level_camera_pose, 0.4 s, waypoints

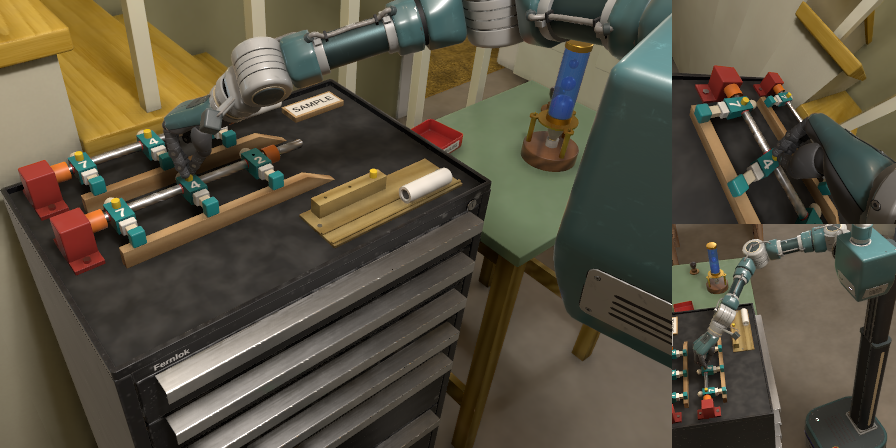R -210 578 823, -10 99 6, -92 -12 37, 0, tips 14 48 122, 25 51 125, 6 53 125, -10 40 60, -21 40 54. Base. Camera 651, 2 64 77, 100 -2 0
R448645456490599506408488537000t500500500i500500500m500500500r500500500l500500500 B500500500

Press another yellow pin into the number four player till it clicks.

R448647456492600506407490537000t501502498i498498498m500499498r500501498l500500499
